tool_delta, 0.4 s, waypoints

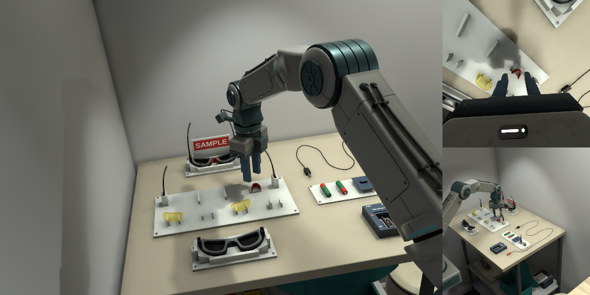R 19 557 898, 0 100 1, 60 -1 80, 35. Camera 621, -5 46 88, 99 11 0

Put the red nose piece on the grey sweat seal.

R501499529500500500500
